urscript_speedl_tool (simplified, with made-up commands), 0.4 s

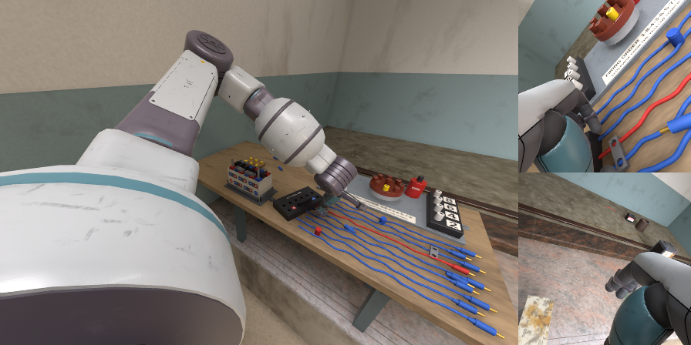R 678 138 -72, 0 100 0, 94 0 33, 119, tips 21 -14 152, 30 130 154, 6 130 155. L 253 466 518, -18 96 21, -66 4 -75, 32, tips 24 -22 136, 24 -94 138, 9 -54 93. Base. Head 70 31. Camera 497, 0 52 86, 100 0 0

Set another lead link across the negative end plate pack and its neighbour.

right: speedl(in_tool([0.000, 0.000, 0.000, 0.00, 0.00, 0.00]), a=5)
right: rq_move(0)
right: set_thumb([0.000, 0.000, 0.000])
right: set_index([0.000, 0.000, 0.000])
right: set_middle([0.000, 0.000, 0.000])
left: speedl(in_tool([0.016, 0.000, 0.051, 0.00, 0.00, 0.00]), a=5)
left: rq_move(187)
left: set_thumb([0.000, 0.000, 0.000])
left: set_index([0.000, 0.000, 0.000])
left: set_middle([0.000, 0.000, 0.000])
set_base([0.000, 0.000, 0.000])
set_head([0.00, 0.00])
